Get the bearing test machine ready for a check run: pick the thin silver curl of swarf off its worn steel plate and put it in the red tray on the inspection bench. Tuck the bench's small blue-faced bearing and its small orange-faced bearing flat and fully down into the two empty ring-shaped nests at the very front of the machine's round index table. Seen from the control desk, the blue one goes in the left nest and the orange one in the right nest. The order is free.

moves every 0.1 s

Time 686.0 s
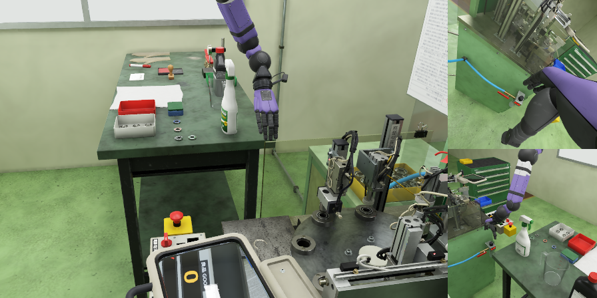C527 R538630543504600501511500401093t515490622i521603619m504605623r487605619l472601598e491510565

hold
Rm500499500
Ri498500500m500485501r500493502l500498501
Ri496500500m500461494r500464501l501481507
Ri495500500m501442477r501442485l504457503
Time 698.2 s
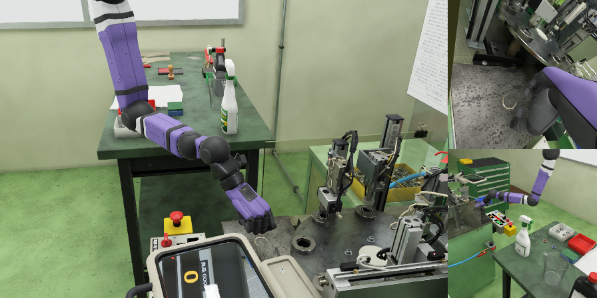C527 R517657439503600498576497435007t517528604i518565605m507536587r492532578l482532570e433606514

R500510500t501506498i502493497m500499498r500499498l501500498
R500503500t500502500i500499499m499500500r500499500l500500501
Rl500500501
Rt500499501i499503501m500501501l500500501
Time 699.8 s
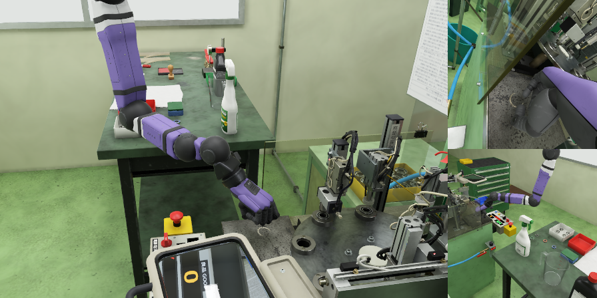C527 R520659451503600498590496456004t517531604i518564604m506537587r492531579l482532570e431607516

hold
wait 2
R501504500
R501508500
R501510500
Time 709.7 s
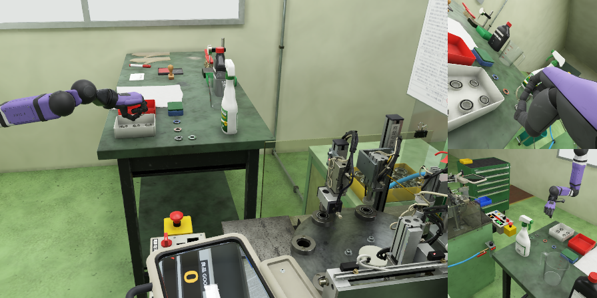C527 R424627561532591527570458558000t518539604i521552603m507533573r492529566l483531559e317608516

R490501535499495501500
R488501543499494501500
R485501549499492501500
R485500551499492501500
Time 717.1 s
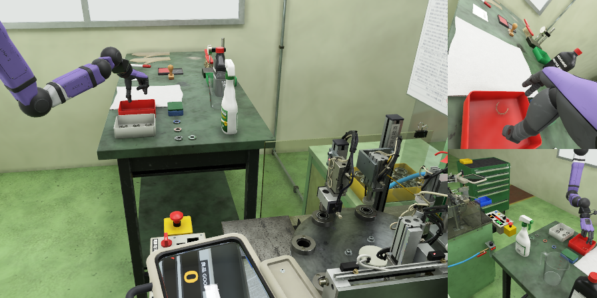C527 R407631631506599510549488587085t517495623i522600620m505591624r492532578l482533570e346604537

hold
hold
R508500493501501500500t499508500i501493502m500493499
R516501484501502500500t499512500i500489503m500489500
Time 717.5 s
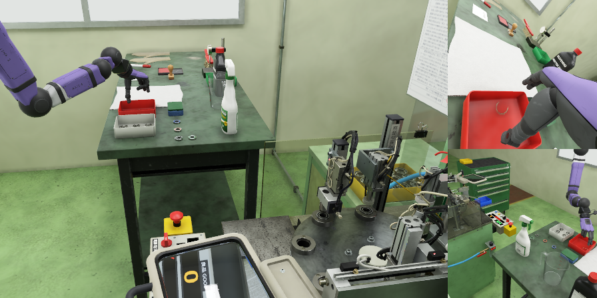C527 R408630631506599511549488586093t516492622i524602620m506603623r492532578l482533570e347604537

R526501473501504499500t499512500m500489500
R531501468501505499500t500511500i500492502m500488500
R535501464501505500500t500511500i500489501m500489500
R537501463501505500500t500510500i500484501m500489500
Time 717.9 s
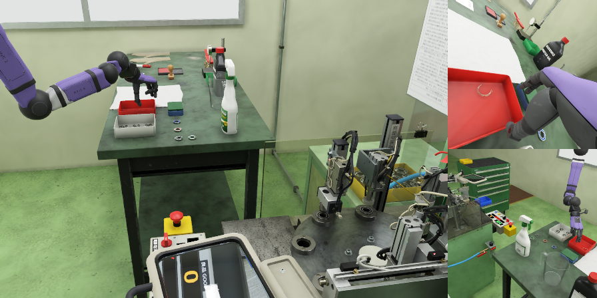C527 R421631618507599512554486583067t515507622i524589623m506588623r492532578l482533570e349604532

R538501462501505499500t500508500m500488500
R537502462500506499500t500506500i500496500m500495500
R537503462500506500500t500505500i500499500m501495500
R537503463500505500500t500505500i500498500
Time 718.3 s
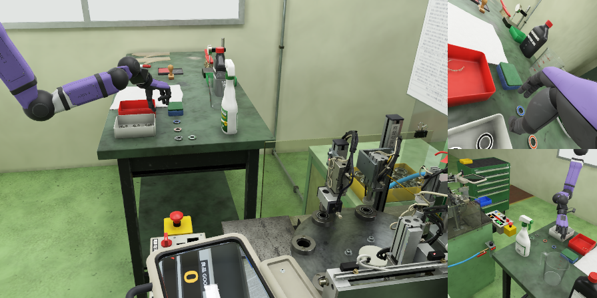C527 R436632602509599512561485578047t515516622i524578623m506578623r492532578l482533570e355603528

R537504463499505500500t500501499i500493499m500495499r500500499l501500499
R535507466497505502500t500499500i500498500m500499500l501500500
R528513474494504504500t500499500i500499500m500499500
R519518484491503506500t501510498i500496500m500495499r500499498l501499499
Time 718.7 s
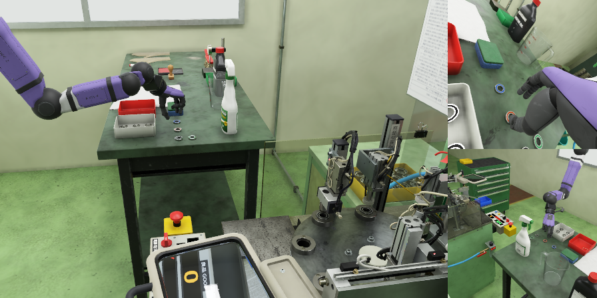C527 R451635587507599508566490574043t515517622i524575623m506575623r492532578l482533570e363600526

R508517494491502506500t500503500i500501500m500501500r499500500l500500501
R503512499493500505500
R500506501496500503500
Rm500501500
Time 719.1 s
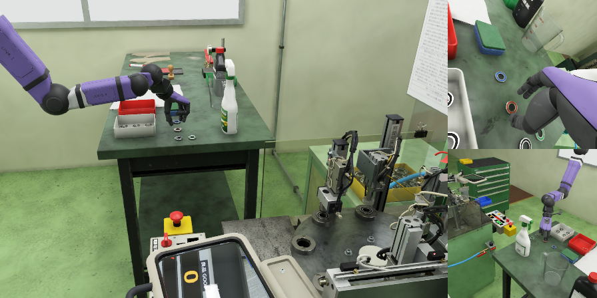C527 R453641585499600498567502574040t515520622i524575623m506576623r491532578l482532570e368598528

hold
hold
R501509500
R502517500499500499500
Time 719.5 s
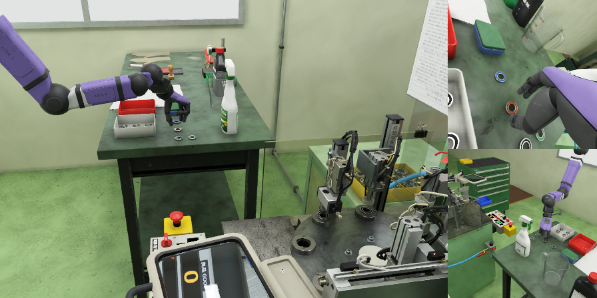C527 R453642585499600498568502574041t515520622i524575623m506575623r491532578l481532571e367598528

R501520500
R501515501
R501508500500500500500
hold
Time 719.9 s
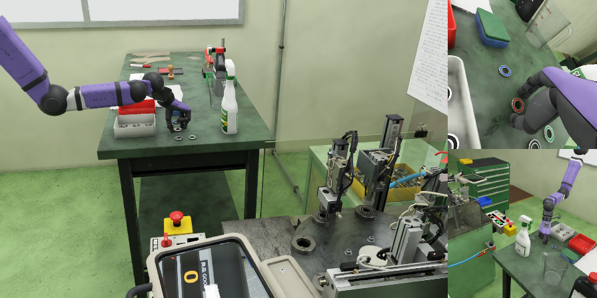C527 R453648585500600497568502574040t515520622i524575623m506575623r491532578l481532571e366599528

hold
R499502500
R500503500
R499505500
R499500500m500501501
Rm500502501
